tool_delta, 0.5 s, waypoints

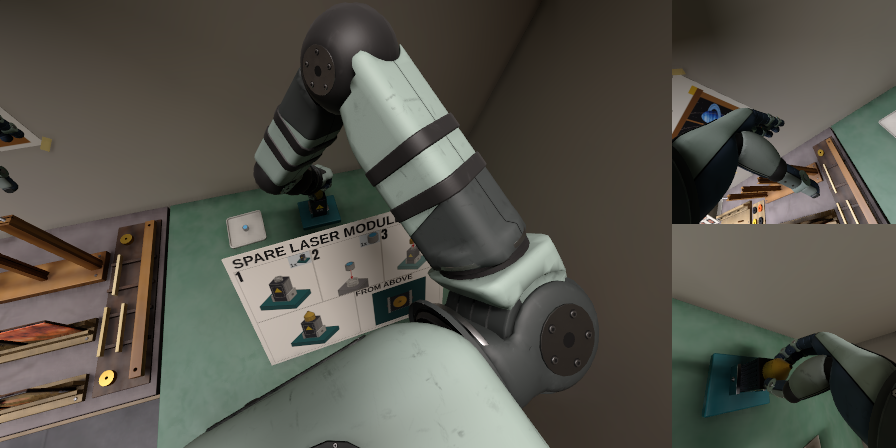R -47 576 422, 0 100 0, 44 0 90, 23, tips 14 22 104, 20 59 105, 5 57 104, -8 34 50. L -412 259 244, 0 100 0, 48 0 -88, 81, tips 13 10 103, 18 -89 104, 3 -89 105, -11 -90 102. Base. Head -29 60. Camera 685, 0 87 49, 100 0 0

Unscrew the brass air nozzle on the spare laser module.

R500499500501501386485t500515496i499490498m500491498r500501498 L501499500 B500500500
